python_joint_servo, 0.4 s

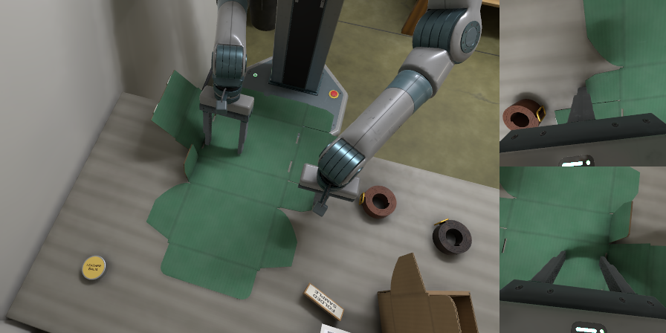R joints 8 -4 -16 91 -7 -81 16, 576 -104 818, 35 0 -94, 0 -100 0, 84. L joints 41 14 -48 57 37 -82 29, 661 186 812, 0 1 -100, 1 -100 -1, 0. Torso joints 935. Base. Camera 962 91 1686, -36 -11 -92, -29 96 0
right.servo_j([0.143, -0.069, -0.283, 1.595, -0.124, -1.410, 0.280])
right.gripper.move(0.084)
left.servo_j([0.710, 0.249, -0.833, 1.003, 0.650, -1.433, 0.507])
left.gripper.move(0.000)
torso.move(0.935)
base.move(0.000, 0.000, 0.000)

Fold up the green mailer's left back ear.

right.servo_j([0.143, -0.068, -0.282, 1.569, -0.123, -1.388, 0.282])
left.servo_j([0.731, 0.248, -0.823, 1.138, 0.657, -1.560, 0.580])
torso.move(0.934)
